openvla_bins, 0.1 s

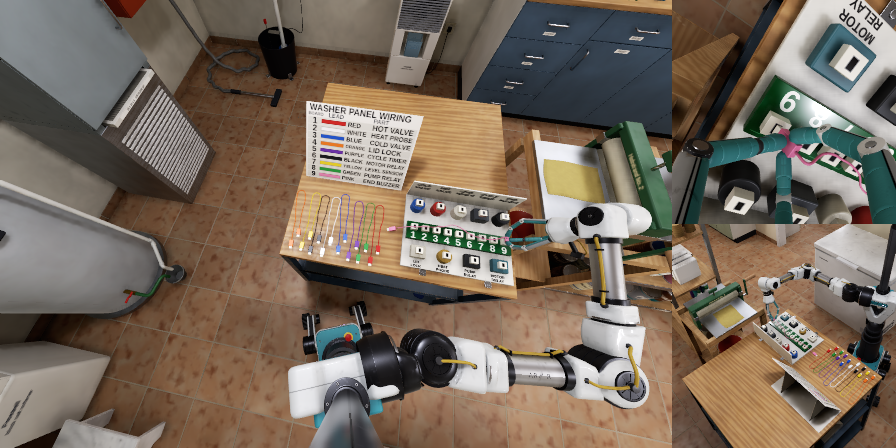R 642 58 850, -23 24 94, -96 -21 -18, 8, tips 0 -4 199, 11 6 200, -12 7 200. Base. Head -11 69. Camera 886, -1 -36 -93

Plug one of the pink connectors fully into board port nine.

128 128 128 128 128 128 0 128 129 128 128 128 128 128 128 128 128 128 128 128 128
